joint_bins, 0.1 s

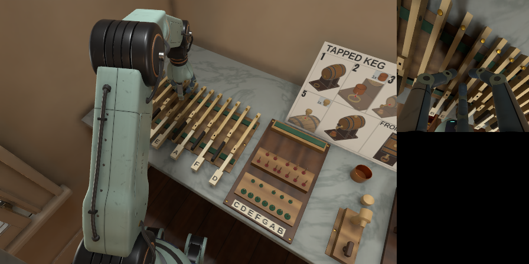R joints -2 34 81 0 55 115, 553 16 60, -1 0 -100, -39 -92 1, 27, tips 0 -22 147, 19 11 147, -19 11 147. Torso joints 208. Base. Camera -52 -169 743, 54 12 -84, 17 -98 -2

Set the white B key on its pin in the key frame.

128 130 129 128 126 128 49 128 128 128 128 128 128 128 128 128 128 128 128 128
